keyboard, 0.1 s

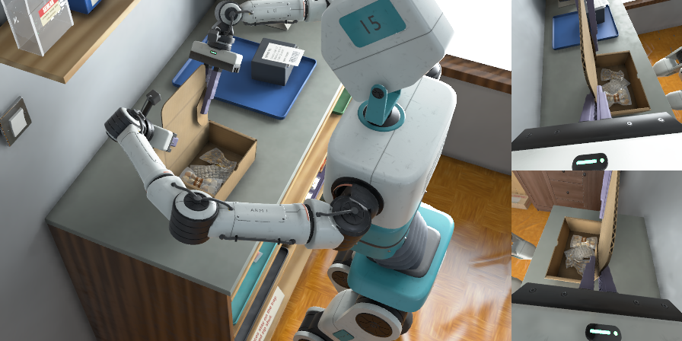R -158 1287 1279, -30 75 -60, -90 0 45, 9. L -227 1275 1153, 28 79 54, 89 0 -46, 2. Base. Camera 2309, -1 77 64, 100 1 0

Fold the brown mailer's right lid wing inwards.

R> x9 L> a13 r14 s10 z36
